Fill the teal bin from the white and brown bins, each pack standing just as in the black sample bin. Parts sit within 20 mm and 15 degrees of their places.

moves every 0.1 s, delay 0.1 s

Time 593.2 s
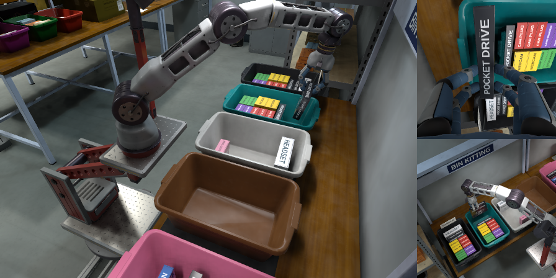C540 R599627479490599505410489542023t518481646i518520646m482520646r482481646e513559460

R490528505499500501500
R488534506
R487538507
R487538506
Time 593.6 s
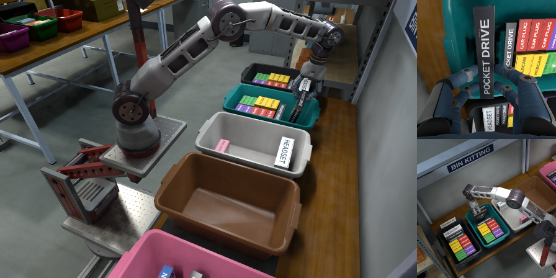C540 R595639481489599504410488542023t518481646i518520646m482520646r482481646e511557461

R490537504
R493534503
R495526502
R497518502
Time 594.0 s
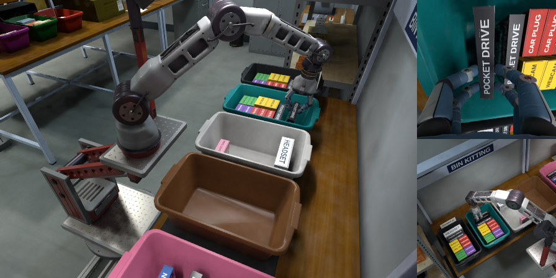C540 R591654483489599504410488542023t518481646i518520646m482520646r482481646e511558463

R498513501
R498510501
R499505500
hold
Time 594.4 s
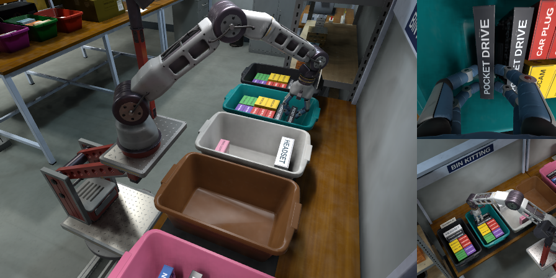C540 R590659483489599504410489542023t518481646i518520646m482520646r482481646e512559463

hold
R500500500
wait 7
Rt500506498i500490496m500492497r500507498
Rt500502499i500497499m500498499r500502499
Rt500499500i500501500m500501500r500499500
hold
Rt500499500i500501500m500501500r500499500
Rt500499500r500499500
Rt500498500i500502500m500502500r500498500
hold
R500499500i500501500m500501500r500499500
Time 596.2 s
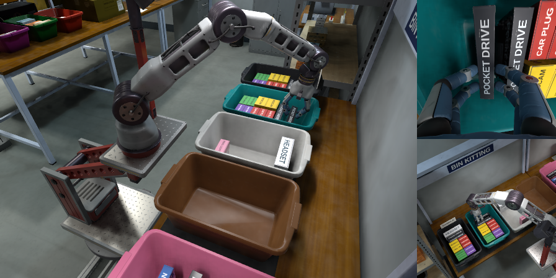C540 R590659483489599504410488542029t518478646i518523646m482523646r482478646e512559463

R501496500
R501493500
R501490499t500499500i500501500r500499500
R500486498500501500500
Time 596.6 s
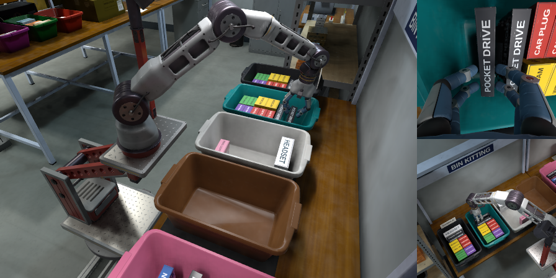C540 R591657483489599504410488542030t518477646i518523647m482523646r482478646e512559463

R499479496499503498500r500499501
R495472490499507495500m500501500r500499501
R489469475500516488500
R484473460501525482500
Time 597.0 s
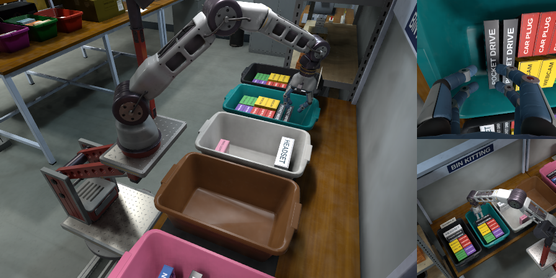C540 R590648480494600504413493549032t518476646i518524647m482524646r482476647e508554462

R479481450502531478500
R478491447504534478500
R477496445506535481500
R478499445508534485500
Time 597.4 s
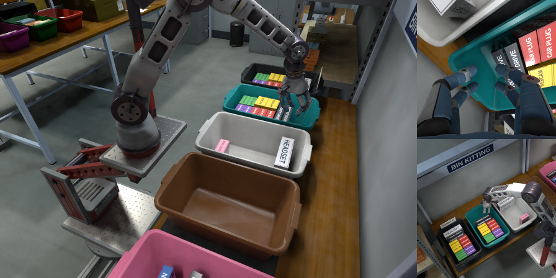C540 R582641460526597503444512582032t518476646i518524647m482524646r482476647e487534452

R478500445508534490500
R479501445508534495500
R480502445507534501500
R481504446506533504500
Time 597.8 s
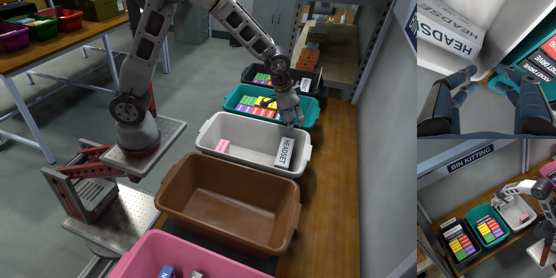C540 R573641437538592498490506599032t518476646i518524647m482524646r482476647e475526444

R483506451505531506500
R485508458504527505500
R490511470502519504500
R493511482501512503500
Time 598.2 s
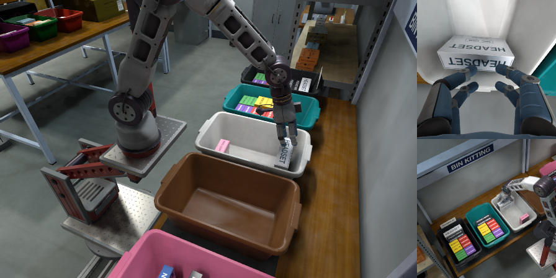C540 R566644418529595491531500595032t518476646i518524647m482524646r482476647e474526438

R497509492
R499504497500502500500
R500502500
hold
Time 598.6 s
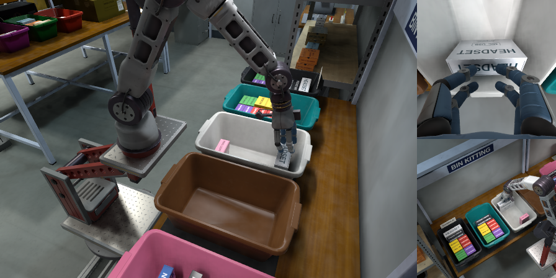C540 R565647414527596489538500592032t518476646i518524647m482524646r482476647e476527436

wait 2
Rt500494501i500505501m500505501r500495501
Rt500473503i500527503m500526503r500473503
Rt500447496i500552496m500551497r500445495
Rt500436485i500567485m500567485r500436486
